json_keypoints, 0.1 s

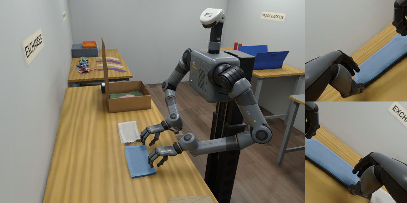R 419 -4 49, 44 3 -90, 89 4 44, 30, tips 17 23 124, 26 70 125, 6 70 125, -15 70 121. L 422 189 48, 44 -2 -90, -89 6 -44, 30, tips 17 -23 123, 26 -70 124, 6 -70 124, -15 -70 121. Base. Camera 691 1152 860, -23 -88 -41, -97 25 1
{"right": {"points": [365.3, -7.0, 156.2, 396.0, -4.6, 37.5, 441.1, -2.8, 59.9], "thumb": [16.9, 23.4, 123.6], "index": [25.6, 70.0, 124.5], "middle": [5.6, 70.5, 124.6], "ring": [-14.6, 69.8, 121.0]}, "left": {"points": [368.6, 191.9, 155.5, 399.2, 190.5, 36.8, 444.3, 187.7, 59.1], "thumb": [17.2, -23.1, 123.1], "index": [25.6, -70.2, 124.5], "middle": [5.6, -69.7, 124.1], "ring": [-14.6, -69.8, 121.3]}, "base": [0.0, 0.0, 0.000]}

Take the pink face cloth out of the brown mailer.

{"right": {"points": [372.4, -25.7, 183.6, 390.5, -22.9, 62.4, 437.1, -16.5, 79.9], "thumb": [17.0, 23.5, 123.6], "index": [25.7, 70.1, 124.8], "middle": [5.6, 70.4, 124.6], "ring": [-15.0, 70.0, 121.1]}, "left": {"points": [388.7, 193.1, 182.4, 406.5, 191.4, 61.1, 452.9, 183.1, 78.4], "thumb": [16.9, -22.4, 123.6], "index": [25.5, -70.2, 124.5], "ring": [-14.9, -70.0, 121.4]}}
